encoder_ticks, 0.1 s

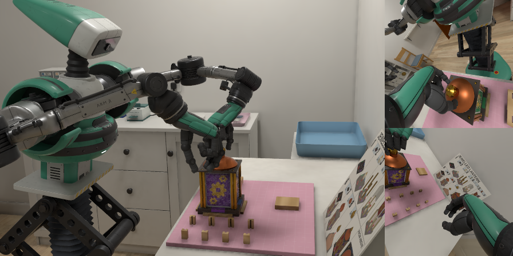R joints 104 80 -80 120 93 -67 11, 465 -247 261, 0 1 -100, 86 51 1, 16, tips 15 31 125, 24 62 125, 6 63 126, -10 40 66, -22 39 60. L joints 107 40 -97 91 134 -86 -86, 438 90 202, 2 0 -100, 70 71 2, 30, tips 15 -15 124, 15 -77 125, 6 -43 71, -10 -40 62, -22 -39 55. Torso joints 242. Base. Camera 700 -1192 585, -25 94 -24, 97 25 -4
3227,2960,1140,3416,3104,1289,2174,16,15,31,125,24,62,125,6,63,126,-10,40,66,-22,39,60,3269,2502,946,3080,3568,1070,1068,30,15,-15,124,15,-77,125,6,-43,71,-10,-40,62,-22,-39,55,242,0,0,2048

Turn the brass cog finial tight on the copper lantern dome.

3227,2960,1140,3416,3103,1289,2175,17,15,31,125,24,62,125,6,63,126,-10,40,65,-21,39,60,3290,2612,930,3207,3517,1263,1345,29,15,-16,124,15,-76,125,6,-43,72,-10,-40,64,-22,-39,56,242,0,0,2048
